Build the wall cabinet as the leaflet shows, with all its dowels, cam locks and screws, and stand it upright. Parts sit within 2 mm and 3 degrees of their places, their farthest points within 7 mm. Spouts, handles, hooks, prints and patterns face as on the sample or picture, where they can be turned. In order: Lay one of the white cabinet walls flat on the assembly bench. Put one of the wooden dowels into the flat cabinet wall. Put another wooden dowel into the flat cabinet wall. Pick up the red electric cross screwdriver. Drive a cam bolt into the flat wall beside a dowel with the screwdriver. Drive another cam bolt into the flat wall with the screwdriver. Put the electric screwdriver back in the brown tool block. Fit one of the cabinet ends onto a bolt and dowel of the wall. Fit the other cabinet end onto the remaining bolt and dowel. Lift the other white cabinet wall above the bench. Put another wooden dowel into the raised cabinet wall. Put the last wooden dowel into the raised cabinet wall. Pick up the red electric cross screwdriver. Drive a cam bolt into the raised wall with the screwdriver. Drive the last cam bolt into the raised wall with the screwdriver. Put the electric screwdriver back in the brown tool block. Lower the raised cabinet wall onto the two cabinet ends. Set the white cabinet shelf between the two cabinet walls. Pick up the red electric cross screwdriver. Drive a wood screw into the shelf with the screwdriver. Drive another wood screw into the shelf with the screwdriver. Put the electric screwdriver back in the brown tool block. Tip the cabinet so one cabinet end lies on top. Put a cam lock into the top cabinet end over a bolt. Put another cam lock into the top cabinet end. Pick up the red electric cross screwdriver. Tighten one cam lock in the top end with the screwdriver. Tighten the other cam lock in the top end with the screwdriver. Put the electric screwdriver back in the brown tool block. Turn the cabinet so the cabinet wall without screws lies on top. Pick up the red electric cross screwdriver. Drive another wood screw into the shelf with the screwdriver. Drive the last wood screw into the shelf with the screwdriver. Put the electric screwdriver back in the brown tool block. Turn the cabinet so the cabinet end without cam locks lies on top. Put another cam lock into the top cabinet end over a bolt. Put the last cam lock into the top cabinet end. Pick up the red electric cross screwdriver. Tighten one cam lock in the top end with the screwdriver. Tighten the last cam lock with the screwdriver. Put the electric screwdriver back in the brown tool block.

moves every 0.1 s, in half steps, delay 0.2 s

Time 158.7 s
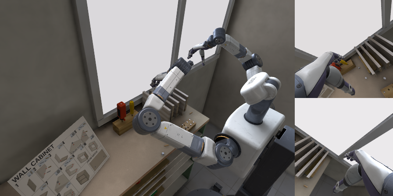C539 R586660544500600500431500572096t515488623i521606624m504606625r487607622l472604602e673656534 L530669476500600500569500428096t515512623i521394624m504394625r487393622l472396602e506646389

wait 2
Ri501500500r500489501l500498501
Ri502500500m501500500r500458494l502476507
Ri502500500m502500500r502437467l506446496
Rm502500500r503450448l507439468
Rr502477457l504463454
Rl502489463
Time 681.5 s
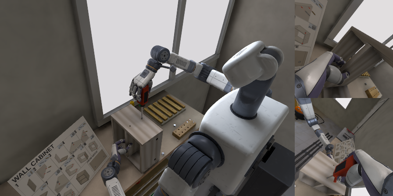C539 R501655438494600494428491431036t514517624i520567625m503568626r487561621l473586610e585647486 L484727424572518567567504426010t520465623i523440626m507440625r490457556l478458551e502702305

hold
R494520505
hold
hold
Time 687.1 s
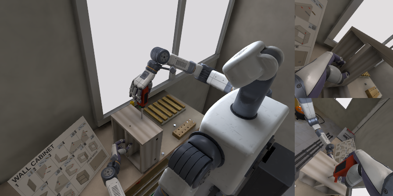C539 R501656437494600494429491430036t512517624i521567626m505570626r488561621l473586610e586648485 L484727424572518567567503426010t519465624i523440626m507440625r490457556l478458551e502702305

hold
hold
hold
hold
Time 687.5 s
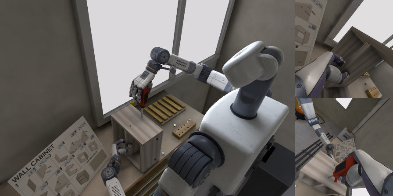C539 R501657438494600494429491430036t512517624i521567626m505570626r488561621l473586610e586648485 L484727424572518567567503426010t520465624i523439626m507440625r490457556l478458551e502702305

hold
hold
hold
hold
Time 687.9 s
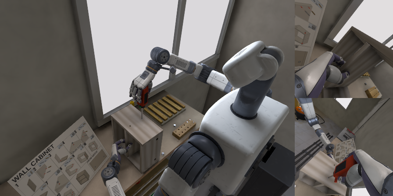C539 R501657438494600494429491430036t512517624i521567626m505570626r488561622l473586610e585648485 L484727424572518567567503426010t520464624i523439626m507440625r490457556l478458551e502702305

hold
R494524505
hold
hold
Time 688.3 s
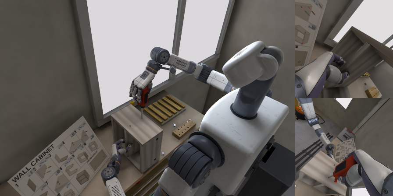C539 R501657438494600494429491430036t512517624i521567626m505570626r488561622l473586610e585648485 L484727424572518567567503426010t520464623i523439626m507440625r490457556l478458551e502702305

hold
R492526506
hold
hold
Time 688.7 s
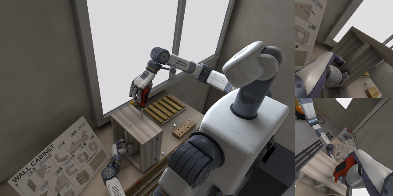C539 R501657437494600494429491430036t511517624i521567626m505570626r488561622l473586610e586649485 L484727424572518567567503426010t520464623i523439626m507440625r490457556l478458551e502702305

hold
hold
hold
hold
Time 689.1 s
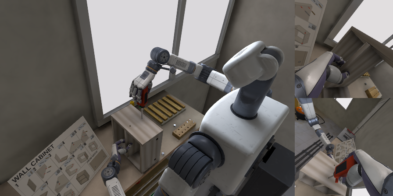C539 R501657437494600494429491430036t508517623i521566626m505571626r488562622l473586610e585649485 L484727424572518567567503426010t520464623i523439626m507440625r490457556l478458551e502702305

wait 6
R495518504
R495510504502502499500
R496506501500500500500
R496500501
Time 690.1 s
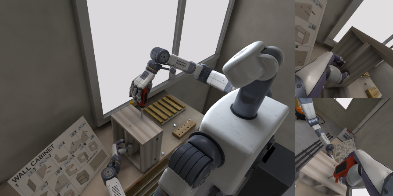C539 R501657437494600494429491430036t508517623i521566626m505571626r488562622l473586610e585649485 L484727424572518567567503426010t520464624i523439626m507440625r490457556l478458551e502702305

R497498500
R496494501
R497486500
R497476500
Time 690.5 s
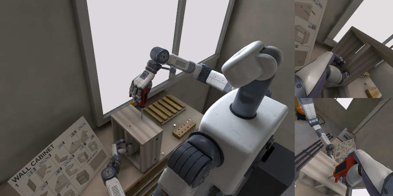C539 R501656437494600494430491430036t510517623i521567626m505570627r488562622l473586610e585648485 L484727424572518567567503426010t520465624i523440626m507440625r490457556l478458551e502702304

R497470500t504535490
R497472503
R497480503
hold
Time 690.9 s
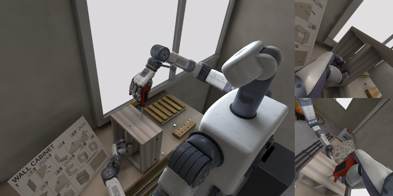C539 R501652437494600494429491430036t512517624i521567626m505570626r488560622l473586610e584646485 L484727424572518567567503426010t520465624i523440626m507440625r490457556l478458551e503702304

Rt502535490r500496499
hold
hold
hold
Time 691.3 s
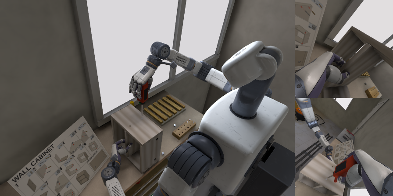C539 R501650437494600494429491430036t511517624i521567626m505570626r487560622l473586610e584645485 L484727424572518567567503426010t520465624i523440626m507440625r490457556l478458551e503702304

Rt502534490r501498499
R494502502
hold
Rt502534490r501496498
hold
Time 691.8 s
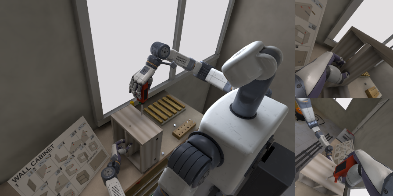C539 R501650437494600494429491430036t510517624i521567626m504570627r487561622l473586610e584645485 L484727424572518567567503426010t520465624i523440626m507440625r490457556l478458551e503702304

hold
R521516516500496500500 L500516497
R547534534500494500500
R571550550500492500500t501534490 L502514496
R581552557499490498500
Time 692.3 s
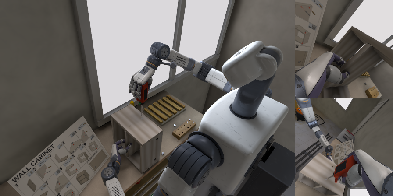C539 R502651438494600494430491429036t510517623i521567626m504570627r487561622l473586610e585646486 L484727424572518567567503426010t520465624i523440626m507440625r490457556l478458551e503702304

R586556559499488498500e604530515 L502512496
R586558556499488498500 L503512495
R586558556500490500500
R586558556500490500500
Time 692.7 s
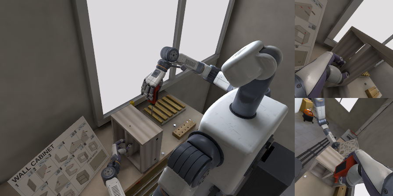C539 R517661448494600493434491425036t509517623i521567626m504570627r487561622l473586610e603653489 L484727424572518567567503426010t519465624i523440626m507440625r490457556l478458551e502702304

R587558558500488500500 L502512496
R587558555500488497500
R587558558500490497500
R586558556499490498500t500534490
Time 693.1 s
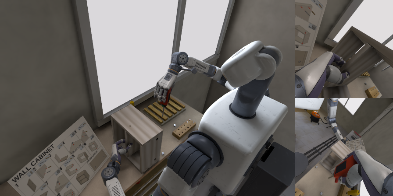C539 R534673459494600492440490421036t509517623i521567626m504570627r487561622l473586610e623658489 L484727424572518567567503426010t519465624i523440626m507440625r490457556l478458551e503702304

R587558558500488500500
R586556556500488500500e578480482
R586556556500490497500
R586558556499490498500
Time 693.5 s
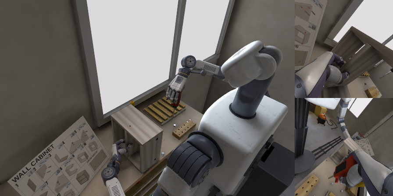C539 R552685470495599491446490416036t508518623i521567626m504570627r487561622l473586610e641658485 L484727424572518567567503426010t519465624i523440626m507440625r490457556l478458551e503702304

R586558556499488498500
R579554554500490500500
R560548541502492499500
R539540525
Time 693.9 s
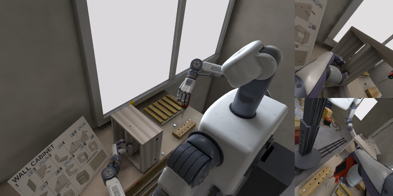C539 R569696482496599490452489413036t508518623i521567626m504570627r487561622l473586610e654654481 L484727424572518567567503426010t519465624i523440626m507440625r490457556l478458551e503701304

R517522512502496499500
hold
hold
hold
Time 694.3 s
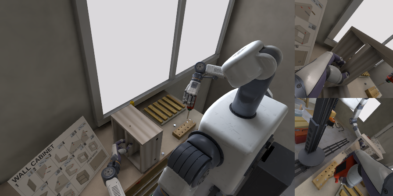C539 R578705488497599490456490411036t508518623i521567626m504570627r487561622l473586610e658653479 L484727424572518567567503426010t519465624i523440626m507440625r490457556l478458551e503701304

R499498498
hold
R500498497
hold
R500496497
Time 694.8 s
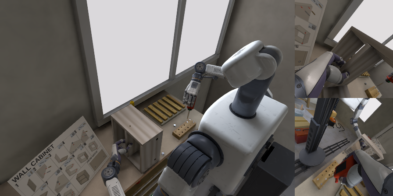C539 R578705488497600491456490411036t508518623i521567626m504570627r487561622l473586610e658653480 L484727424572518567567503426010t519465624i523440626m507440625r490457556l478458551e503701304

hold
hold
hold
R500508500
R503518497
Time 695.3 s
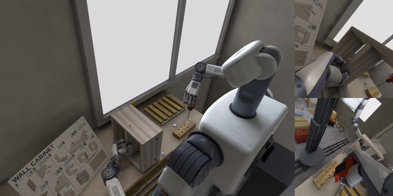C539 R579704487497600491456490411036t508518623i521567626m504570627r487561622l473586610e659652479 L484727424572518567567503426010t519465624i523440626m507440625r490457556l478458551e503701304

R503522497 Lt496478491i498517494m499514493
R500516500
R497512500
R499510498
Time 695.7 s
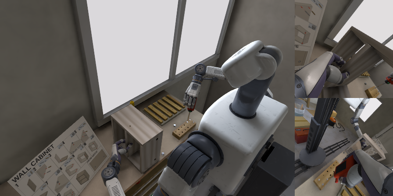C539 R579708487497600491456490411036t508518623i521567626m504570627r487561622l473586610e659653479 L484727424572518567567503426010t519465624i524440626m507440625r490457556l478458551e503701304

R499506498
R500502500
R498500501
hold
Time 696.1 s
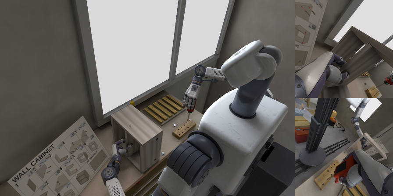C539 R579710487497600490456490411036t508518623i521567626m504570627r487561622l473586610e659654479 L484727424572518567567503426010t519465624i525440626m507440625r490457556l478458551e503701304

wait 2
R500498500
R500500500
hold
R499502498
R499502498
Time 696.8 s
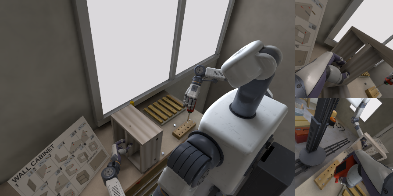C539 R579710487497600491456490411036t508518623i521567626m504570627r487561622l473586610e659654479 L484727424572518567567503426010t519465624i525440626m507440625r490457556l478458551e503701304

R500504500
Lt497477491m498513494
R498502501
R498504501
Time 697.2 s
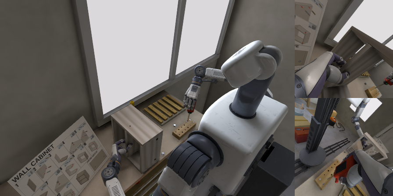C539 R579711487497600491456490411036t508518623i521567626m504570627r487561622l473586610e659654479 L484727424572518567567503426010t519465624i525440626m507440625r490457556l478458551e503701304

hold
hold
R500506500
hold
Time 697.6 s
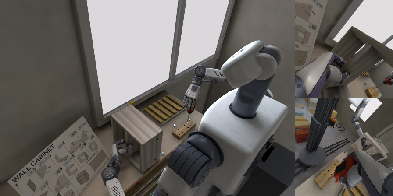C539 R579711487497600491456490411036t508518623i521567626m504570627r487561622l473586610e658654479 L484727424572518567567503426010t519466624i525440626m506440625r490457556l478458551e503701304

hold
hold
R497500500
R497496500
